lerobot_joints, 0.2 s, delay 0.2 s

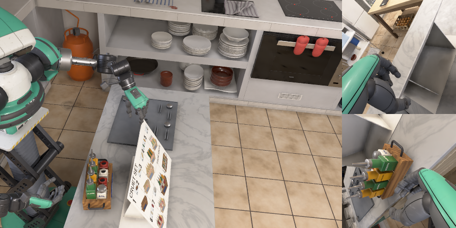R joints -51 67 23 126 121 -37 51, 323 -194 139, -2 100 -7, 68 -4 -74, 30, tips 15 24 125, 21 70 125, 4 69 125, -12 70 122, -28 72 109. L joints 71 39 -48 104 60 -89 29, 525 113 314, -1 0 -100, -93 38 1, 29, tips 15 -17 125, 15 -77 125, 6 -43 74, -10 -41 66, -21 -39 59. Torso joints 350. Base. Camera 917 -818 1232, -19 73 -66, 94 32 9
{"right_j1.pos": -51.3, "right_j2.pos": 67.1, "right_j3.pos": 23.2, "right_j4.pos": 125.5, "right_j5.pos": 121.0, "right_j6.pos": -36.9, "right_j7.pos": 51.5, "right_grip.pos": 31, "right_thumb_x.pos": 14.7, "right_thumb_y.pos": 24.2, "right_thumb_z.pos": 124.5, "right_index_x.pos": 21.0, "right_index_y.pos": 69.5, "right_index_z.pos": 125.5, "right_middle_x.pos": 4.1, "right_middle_y.pos": 69.3, "right_middle_z.pos": 125.3, "right_ring_x.pos": -12.4, "right_ring_y.pos": 69.8, "right_ring_z.pos": 121.7, "right_little_x.pos": -27.6, "right_little_y.pos": 72.0, "right_little_z.pos": 109.0, "left_j1.pos": 71.5, "left_j2.pos": 38.8, "left_j3.pos": -48.3, "left_j4.pos": 103.8, "left_j5.pos": 60.2, "left_j6.pos": -89.3, "left_j7.pos": 28.9, "left_grip.pos": 30, "left_thumb_x.pos": 14.9, "left_thumb_y.pos": -16.6, "left_thumb_z.pos": 124.5, "left_index_x.pos": 15.4, "left_index_y.pos": -77.0, "left_index_z.pos": 125.2, "left_middle_x.pos": 6.4, "left_middle_y.pos": -43.3, "left_middle_z.pos": 74.1, "left_ring_x.pos": -9.8, "left_ring_y.pos": -40.5, "left_ring_z.pos": 65.7, "left_little_x.pos": -21.4, "left_little_y.pos": -39.2, "left_little_z.pos": 59.5, "t1.pos": 349.7, "forward.pos": 0.0, "left.pos": 0.0, "turn_left.pos": 0.0}

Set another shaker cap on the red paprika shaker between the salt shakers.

{"right_j1.pos": -51.2, "right_j2.pos": 67.1, "right_j3.pos": 23.1, "right_j4.pos": 125.5, "right_j5.pos": 121.0, "right_j6.pos": -36.8, "right_j7.pos": 51.5, "right_grip.pos": 32, "right_thumb_x.pos": 15.1, "right_thumb_y.pos": 23.7, "right_thumb_z.pos": 124.5, "right_index_x.pos": 20.9, "right_index_y.pos": 69.5, "right_index_z.pos": 125.5, "right_middle_x.pos": 4.1, "right_middle_y.pos": 69.2, "right_middle_z.pos": 125.4, "right_ring_x.pos": -12.5, "right_ring_y.pos": 69.8, "right_ring_z.pos": 121.8, "right_little_x.pos": -27.5, "right_little_y.pos": 71.4, "right_little_z.pos": 108.9, "left_j1.pos": 65.1, "left_j2.pos": 50.6, "left_j3.pos": -42.5, "left_j4.pos": 100.9, "left_j5.pos": 65.5, "left_j6.pos": -83.2, "left_j7.pos": 16.9, "left_grip.pos": 30, "left_thumb_x.pos": 15.0, "left_thumb_y.pos": -16.3, "left_thumb_z.pos": 124.5, "left_index_x.pos": 15.4, "left_index_y.pos": -77.1, "left_index_z.pos": 125.2, "left_middle_x.pos": 6.4, "left_middle_y.pos": -43.3, "left_middle_z.pos": 74.1, "left_ring_x.pos": -9.8, "left_ring_y.pos": -40.6, "left_ring_z.pos": 65.1, "left_little_x.pos": -21.0, "left_little_y.pos": -39.3, "left_little_z.pos": 59.0, "t1.pos": 349.7, "forward.pos": 0.0, "left.pos": 0.0, "turn_left.pos": 0.0}
